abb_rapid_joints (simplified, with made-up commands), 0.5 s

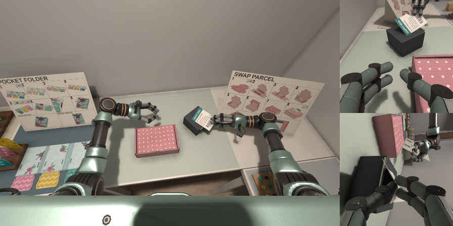R joints 14 25 60 100 -90 -104, 496 -225 911, 15 96 -24, 4 24 97, 0, tips 0 -6 144, 12 6 145, -12 6 146. L joints 12 5 84 64 -82 2, 533 74 927, 19 -85 -50, -98 -14 -14, 10, tips 0 14 146, 12 -13 146, -12 -13 147. Torso joints 796. Base. Head 0 56. Camera 125 -1 1545, 56 0 -83, 0 -100 0
T_ROB_R: MoveAbsJ [13.6,24.8,60.2,100.5,-89.8,-104.3], v10, fine, tool0;
T_ROB_R: g_MoveTo 0.0;
T_ROB_R: Set_thumb [0.0,-6.1,144.1];
T_ROB_R: Set_index [11.5,5.6,145.5];
T_ROB_R: Set_middle [-11.5,6.1,145.7];
T_ROB_L: MoveAbsJ [12.4,5.2,83.8,63.9,-82.4,2.5], v10, fine, tool0;
T_ROB_L: g_MoveTo 10.3;
T_ROB_L: Set_thumb [0.0,14.2,145.6];
T_ROB_L: Set_index [11.5,-13.3,146.3];
T_ROB_L: Set_middle [-11.5,-13.1,146.6];
Set_torso [795.9];
Set_base [0.0,0.0,0.0];
Set_head [0.0,56.1];

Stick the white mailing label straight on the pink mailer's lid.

T_ROB_R: MoveAbsJ [3.4,26.6,88.7,100.2,-74.8,-82.4], v300, fine, tool0;
T_ROB_R: g_MoveTo 15.6;
T_ROB_R: Set_thumb [0.0,-18.5,145.1];
T_ROB_R: Set_index [11.5,14.9,146.4];
T_ROB_R: Set_middle [-11.5,14.9,146.6];
T_ROB_L: MoveAbsJ [12.5,5.3,83.7,63.9,-82.4,2.5], v10, fine, tool0;
T_ROB_L: Set_thumb [0.0,14.8,146.2];
T_ROB_L: Set_index [11.5,-13.4,146.2];
T_ROB_L: Set_middle [-11.5,-13.0,146.7];
Set_base [-0.1,0.2,0.0];
